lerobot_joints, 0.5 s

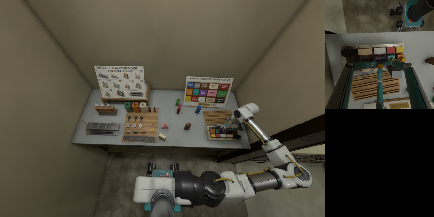R joints 65 85 -70 108 92 -86 -35, 434 -513 127, -6 9 -99, 54 84 5, 12, tips 0 -12 198, 12 7 199, -9 6 199. Torso joints 411. Base. Camera 52 -10 1099, 50 2 -87, 3 -100 -1
{"j1.pos": 64.7, "j2.pos": 85.0, "j3.pos": -70.3, "j4.pos": 108.4, "j5.pos": 91.9, "j6.pos": -85.9, "j7.pos": -34.7, "grip.pos": 7, "thumb_x.pos": 0.0, "thumb_y.pos": -11.5, "thumb_z.pos": 198.1, "index_x.pos": 12.1, "index_y.pos": 7.1, "index_z.pos": 198.9, "middle_x.pos": -9.3, "middle_y.pos": 6.2, "middle_z.pos": 198.6, "t1.pos": 410.6, "forward.pos": 0.0, "left.pos": 0.0, "turn_left.pos": 0.0}

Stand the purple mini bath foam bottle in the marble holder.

{"j1.pos": 61.2, "j2.pos": 87.1, "j3.pos": -72.6, "j4.pos": 113.0, "j5.pos": 86.8, "j6.pos": -78.3, "j7.pos": -31.9, "grip.pos": 7, "thumb_x.pos": 0.5, "thumb_y.pos": 5.0, "thumb_z.pos": 192.6, "index_x.pos": -13.9, "index_y.pos": -8.9, "index_z.pos": 186.0, "middle_x.pos": 14.5, "middle_y.pos": -5.7, "middle_z.pos": 187.6, "t1.pos": 410.6, "forward.pos": 0.0, "left.pos": -0.1, "turn_left.pos": 0.0}
